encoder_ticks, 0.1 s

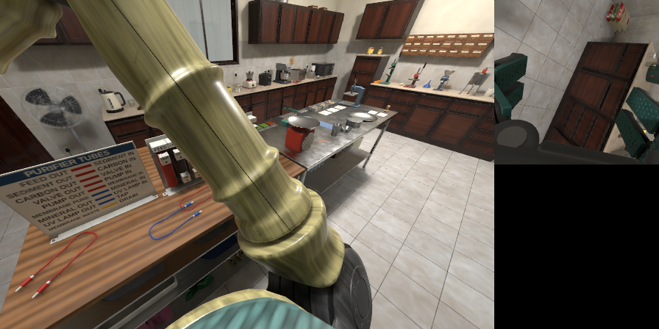R joints 143 -2 54 113 26 -26 20, 453 335 292, -25 62 -74, 6 77 63, 112. Torso joints 655. Base. Head -54 36. Camera 102 -71 675, 48 -65 -59, -81 -59 0
3677,2020,2661,3336,2341,1756,2277,112,655,0,0,2048,1438,2463

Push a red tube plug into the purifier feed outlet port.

3705,2038,2594,3337,2200,1678,2358,112,655,0,0,2048,1438,2463
